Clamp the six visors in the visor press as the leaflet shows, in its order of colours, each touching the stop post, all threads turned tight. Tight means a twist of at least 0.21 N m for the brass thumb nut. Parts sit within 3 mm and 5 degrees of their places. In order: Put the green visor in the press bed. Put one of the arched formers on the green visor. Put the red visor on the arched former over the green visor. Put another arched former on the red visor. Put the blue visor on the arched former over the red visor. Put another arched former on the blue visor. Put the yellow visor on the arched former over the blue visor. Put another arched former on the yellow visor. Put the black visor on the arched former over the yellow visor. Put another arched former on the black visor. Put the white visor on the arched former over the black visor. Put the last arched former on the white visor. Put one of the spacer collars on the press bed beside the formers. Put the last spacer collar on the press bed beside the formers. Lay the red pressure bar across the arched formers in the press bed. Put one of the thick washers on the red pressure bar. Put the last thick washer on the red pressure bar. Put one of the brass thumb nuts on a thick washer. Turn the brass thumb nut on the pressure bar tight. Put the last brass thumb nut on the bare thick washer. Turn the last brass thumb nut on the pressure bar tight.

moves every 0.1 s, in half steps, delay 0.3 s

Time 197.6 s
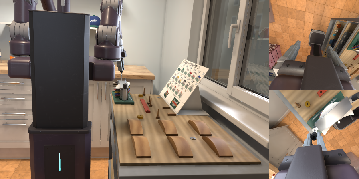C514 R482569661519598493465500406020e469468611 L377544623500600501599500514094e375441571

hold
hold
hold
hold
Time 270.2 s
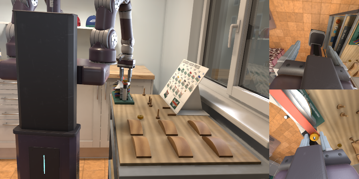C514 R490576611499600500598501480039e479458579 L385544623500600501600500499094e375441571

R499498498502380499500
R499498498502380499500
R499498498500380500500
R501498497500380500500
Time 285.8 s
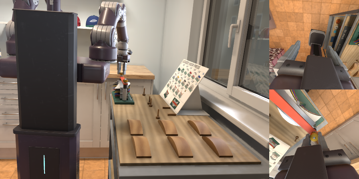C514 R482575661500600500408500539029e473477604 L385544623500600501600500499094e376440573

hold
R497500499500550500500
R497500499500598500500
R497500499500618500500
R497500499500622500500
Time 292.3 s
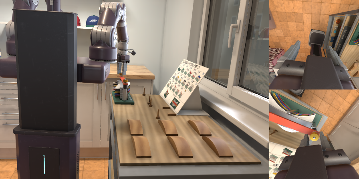C514 R482575661500600500422500563039e473477605 L385544623500600501600500499094e376440573

hold
R501498497500550500461
R501498497500600500500
R501498497500620500500
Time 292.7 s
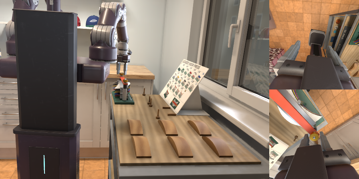C514 R482575661500600500407500535039e473477605 L385544623500600501600500499094e376440573

R499498498500622500500
R499498498500622500500
R499498498500620500500e501508497 Le501502504
R499498498500620500500
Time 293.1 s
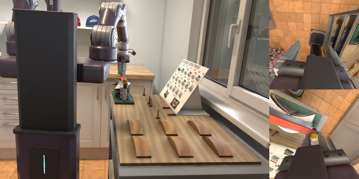C514 R482575661500600500441500581029e474477605 L385544623500600501600500499094e376440573

R499498498500622500500
R499498498500622500500
R499498498500620500500
R499498498500620500500
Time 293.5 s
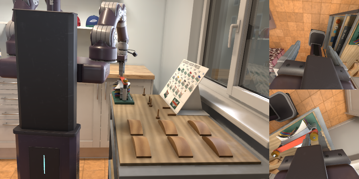C514 R482575661500600500527500596029e473478605 L385544623500600501600500499094e376439573

R499498498501622502500
R499498498501622502500
R499498498500620500500
R499498498501620502500
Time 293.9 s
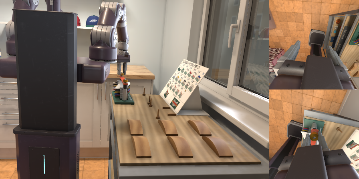C514 R482576661500600500592500539029e474478605 L385544623500600501600500499094e376439573

R499498498501620502500
R499498498501622502500
R499498498501622502500
R499498498501620502500
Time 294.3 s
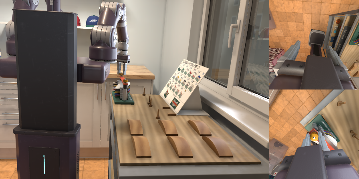C514 R482576661500600500588501453029e474477605 L385544623500600501600500499094e376439573

R499498498501620502500
R499498498501622502500
R499498498501622502500
R501498497500620500500
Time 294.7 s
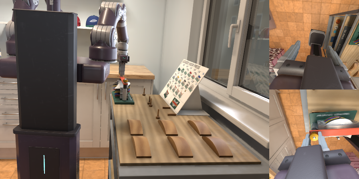C514 R482576661500600500518500402029e473477605 L385544623500600501600500499094e376439573

R501498497500620500500
R501498497500620500500
R501498497500612500500
R501498497500572500500
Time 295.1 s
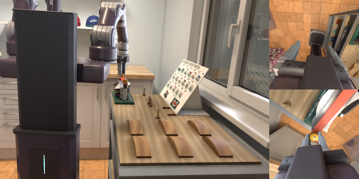C514 R482576661500600501434500425029e473477605 L385544623500600501600500499094e376439573

R501498497500528500500
hold
hold
R499498498500450500510
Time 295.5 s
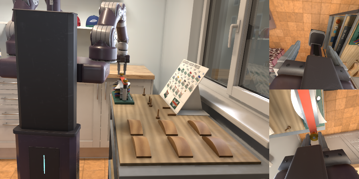C514 R482576661500600501401500489029e473477605 L385544623500600501600500499094e376439573

R499498498500400500500
R499498498500380500500
R501498497500378500500
R499498498500378500500
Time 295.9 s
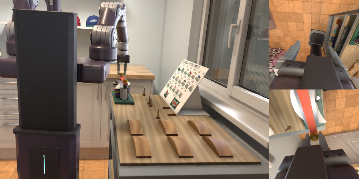C514 R482576661500600501402500478039e473477605 L385544623500600501600500499094e376439573

R499498498500380500500
R498498497500380500500
R499498496500380500500
R499498498500378500500
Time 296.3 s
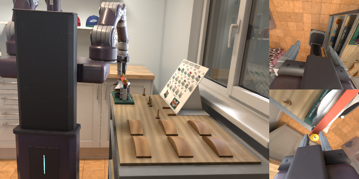C514 R482576661500600501446500416039e474477605 L385544623500600501600500499094e376439573

R499498498500378500500
R499498498500380500500
R501498497500380500500
R501498497500380500500
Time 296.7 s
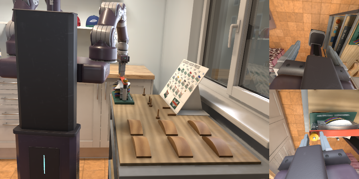C514 R482576661500600500543501410039e474477605 L385544623500600501600500499094e376439573

R499498498500378500500
R499498498500378500500
R501498497502380499500
R501498497502380499500
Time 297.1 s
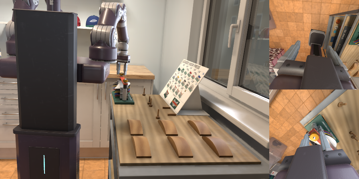C514 R482576661499600500597501477039e474477605 L385544623500600501600500499094e376439573

R498498497500380500500
R498498497500380500500
R499498498500378500500
R499498498502378499500
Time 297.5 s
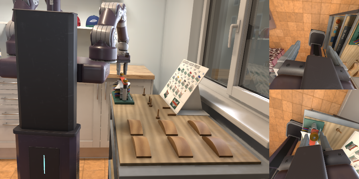C514 R482576661500600500579500562039e474477605 L385544623500600501600500499094e376439573

R499498498502380499500
R501496497500380500500
R501496497500380500500
R499498498502380499500
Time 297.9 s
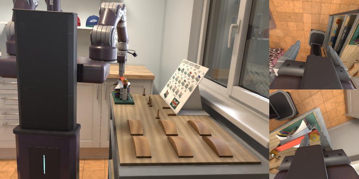C514 R482576661500600500501500600039e473477605 L385544623500600501600500499094e376439573

R499498498502388499500
R499498498500428500500
hold
R501498497500496500500
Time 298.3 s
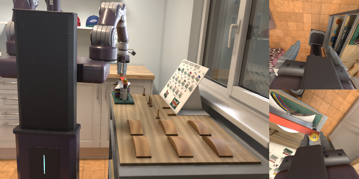C514 R482576661500600500423500563039e473477605 L385544623500600501600500499094e376439573

R501498497
hold
R499498498500508500461
R499498498500550500500
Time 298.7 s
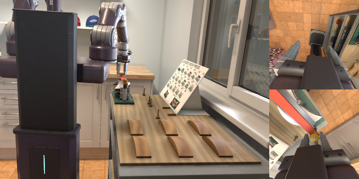C514 R482576661500600500407500536039e473477605 L385544623500600501600500499094e376439573

R499498498500596500500
R499498498500618500500
R499498498500620500500
R499498498500620500500
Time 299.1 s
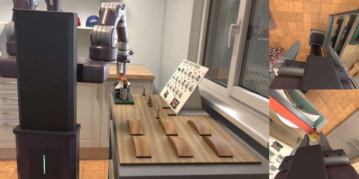C514 R482576661500600500418500558039e473477605 L385544623500600501600500499094e376439573

R499498498500620500500e501508497 Le501502504
R499498498500620500500
R499498498500622500500
R499498498500622500500
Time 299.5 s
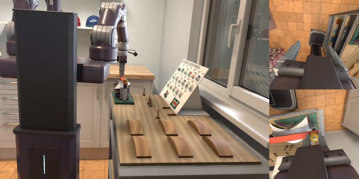C514 R482576661500600500494500600029e473477605 L385544623500600501600500499094e376439573

R499498498500620500500
R499498498500620500500
R499498498501622502500
R499498498501622502500
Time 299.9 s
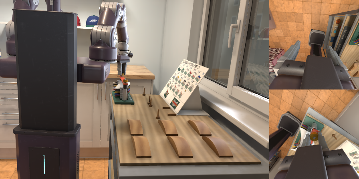C514 R482576661500600500574500567029e474478605 L385544623500600501600500499094e376439573

R499498498500620500500
R499498498501620502500
R499498498501620502500
R499498498501622502500
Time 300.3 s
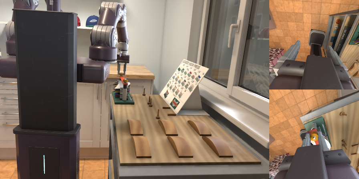C514 R482576661500600500599500484029e474478605 L385544623500600501600500499094e376439573

R499498498501622502500
R499498498501620502500
R499498498501620502500
R499498498501622502500
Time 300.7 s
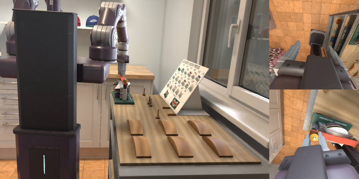C514 R482576661500600500549500413029e474477605 L385544623500600501600500499094e376439573

R499498498500622500500
R501498497500620500500
R501498497500620500500
R501498497500620500500
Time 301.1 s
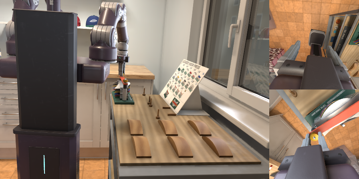C514 R482576661500600501462500407029e474477605 L385544623500600501600500499094e376439573

R501498497500612500500
R501498497500572500500
hold
R499498498500504500500
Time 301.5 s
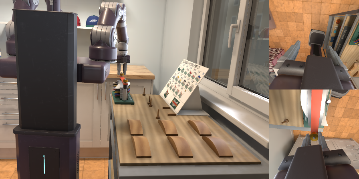C514 R482576661500600501405500470029e473477605 L385544623500600501600500499094e376439573

hold
hold
R501498497500450500510
R501498497500400500500
R499498498500380500500
